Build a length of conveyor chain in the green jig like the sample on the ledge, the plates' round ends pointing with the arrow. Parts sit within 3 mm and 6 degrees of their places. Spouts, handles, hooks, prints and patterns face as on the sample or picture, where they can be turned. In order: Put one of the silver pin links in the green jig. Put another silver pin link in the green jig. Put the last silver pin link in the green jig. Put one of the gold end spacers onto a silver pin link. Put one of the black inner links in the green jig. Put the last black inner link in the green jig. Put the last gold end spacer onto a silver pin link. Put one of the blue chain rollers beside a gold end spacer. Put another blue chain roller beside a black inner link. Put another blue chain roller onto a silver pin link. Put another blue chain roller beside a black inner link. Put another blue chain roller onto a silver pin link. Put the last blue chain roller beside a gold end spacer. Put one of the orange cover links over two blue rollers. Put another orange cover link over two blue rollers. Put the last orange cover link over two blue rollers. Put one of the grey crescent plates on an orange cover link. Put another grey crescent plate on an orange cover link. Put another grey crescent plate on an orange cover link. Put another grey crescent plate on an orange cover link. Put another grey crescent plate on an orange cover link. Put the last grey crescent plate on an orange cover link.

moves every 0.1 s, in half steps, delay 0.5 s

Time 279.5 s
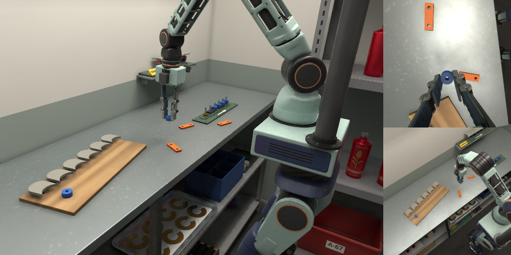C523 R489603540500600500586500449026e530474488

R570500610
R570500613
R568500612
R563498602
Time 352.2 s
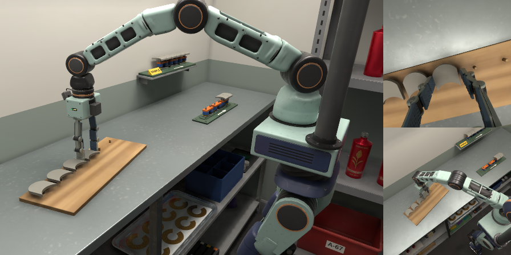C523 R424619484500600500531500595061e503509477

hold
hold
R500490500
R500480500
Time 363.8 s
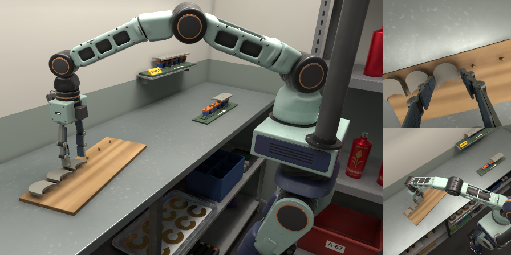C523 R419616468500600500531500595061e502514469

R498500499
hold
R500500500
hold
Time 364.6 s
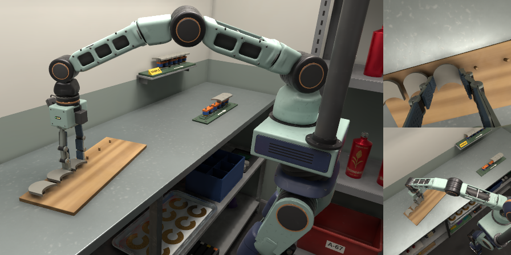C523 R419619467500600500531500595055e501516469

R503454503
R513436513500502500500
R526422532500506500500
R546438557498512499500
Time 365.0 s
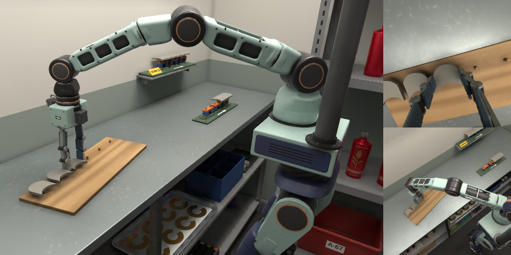C523 R419619467500600500531500595055e501516469

R566462581498520499500
R577486595498526499500
R580496601501532498500e541440526
R583500603501538498500e538450524
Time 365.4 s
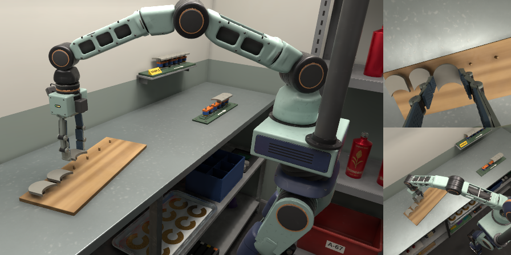C523 R420609468500600500531500595055e504509470

R583500600500540497500
R582500602500540497500
R581500603501540498500
R582500602501540498500
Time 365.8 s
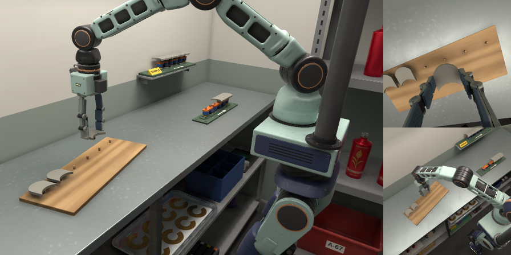C523 R432599485499600499544501590055e513492476

R582500602501542498500
R582500602501542498500
R582500602498540499500
R582500602498540499500
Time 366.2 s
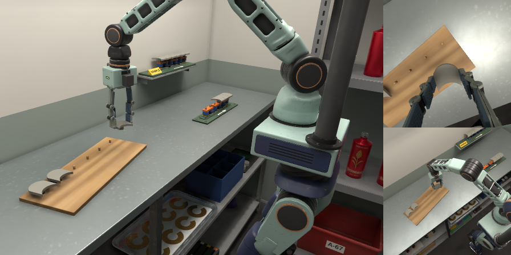C523 R450599507500600499569501573055e521482483

R581500603501540498500
R580500601501540498500
R582500602501540498500
R582500602501540498500e508508540
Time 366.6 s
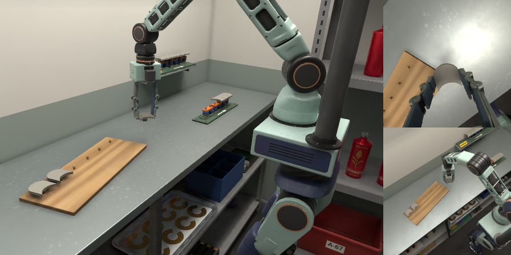C523 R468599530500600500588500548055e527476491

R581500603501542498500e505512544
R579500602500542500500e507516550
R582500602500540500500
R582500602503538500500
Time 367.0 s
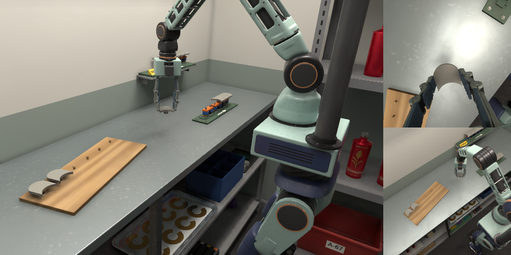C523 R485599553500600499598500519055e531475500

R582500602503538500500
R581500603501534498500
R581500603501528498500
R577500595503522500500
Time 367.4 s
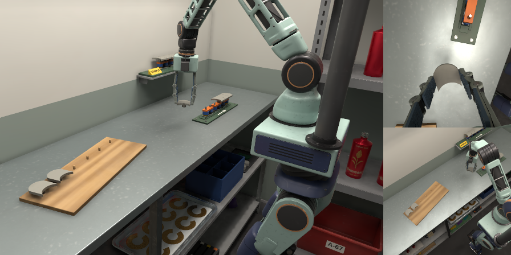C523 R503599576500600499599500488055e533478511

R569502583502514501500
R551510563502508501500
R534522547
R516522524
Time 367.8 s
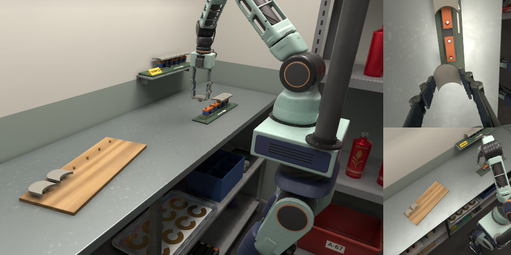C523 R520599598501600499592499461055e536483524

R505518507501500498500
R500510500
hold
hold
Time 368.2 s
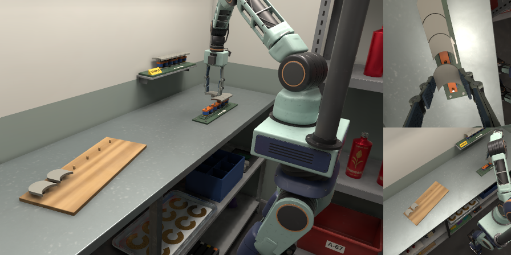C523 R535600617500600499587500450055e541491538

hold
R500508500
R500516500
R500518500
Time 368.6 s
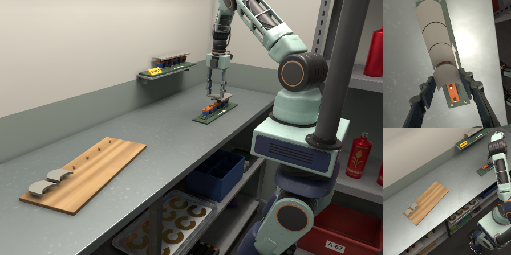C523 R537604620501600500586499450055e541494541

R498512499
R498510499
R500510500
hold
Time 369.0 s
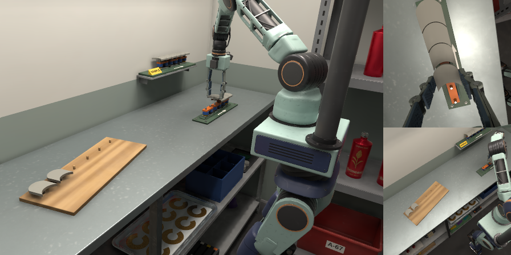C523 R537605620501600500586499450055e541494541

hold
R500504500
hold
R500506500
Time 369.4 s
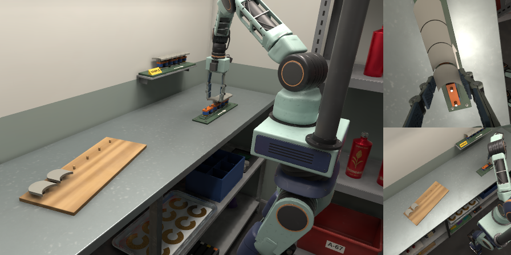C523 R537608620501600500586499450055e541496542

R500510500
R500518500
R500524500
R500528500
R500528500
R500528500
hold
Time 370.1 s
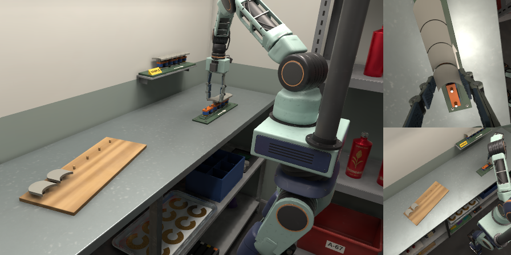C523 R537609620501600500586500450055e541496542

hold
R500516500
R500504500
R500502500
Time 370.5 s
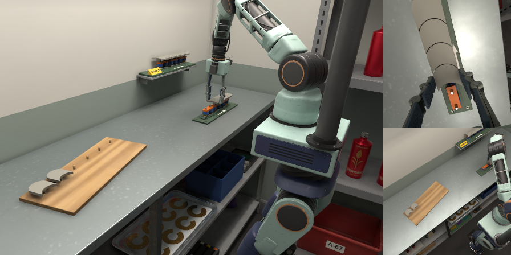C523 R537611620501600500586500450055e540497543

R500502500497502500510
R500502500499502502506
R500500500500500500500
hold
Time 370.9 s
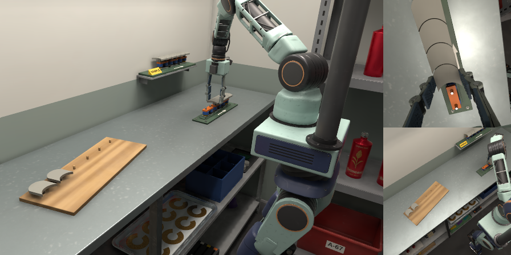C523 R537611620501600500586500450055e541497543

hold
hold
R500486500
R498470496
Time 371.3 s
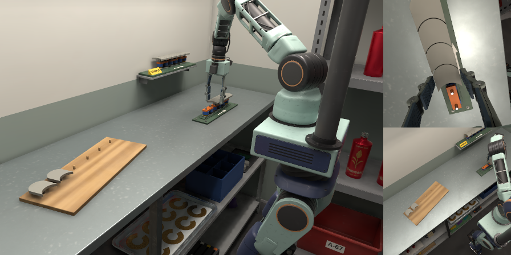C523 R537611620500600499586500449061e541497543

R487462481500498500500e491476474
R471466460500496500500
R448478434500492500500
R437492414500488500500
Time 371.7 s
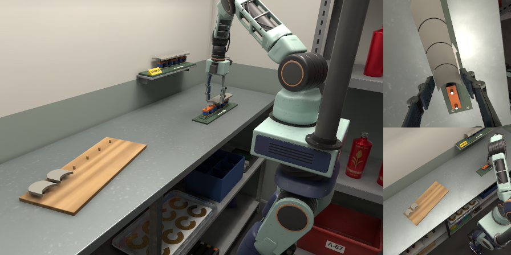C523 R537610620501600499586499449061e541497543

R427500403500482500500
R424502400500478500500
R424502400500472500500
R425500399499466502500
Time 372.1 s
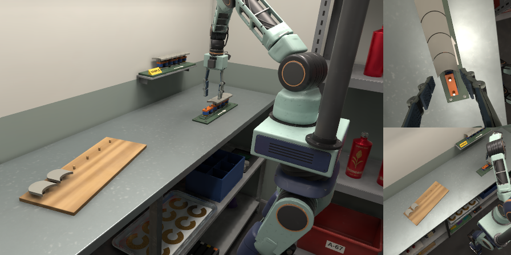C523 R532603614500600500587500451061e539492538

R425500399499464502500
R425500399499464502500
R424500400500464500500
R426500402500462500500
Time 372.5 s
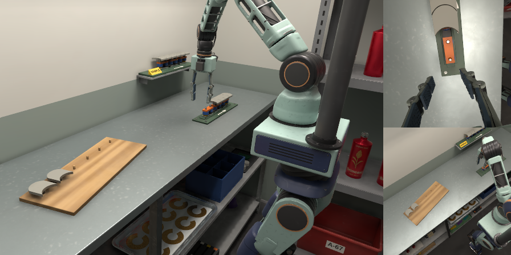C523 R517603592500600501593500464061e535483523

R425500399499462502500e487492447
R425500399499464502500e485496449
R424500400500464500500
R424500400502464501500
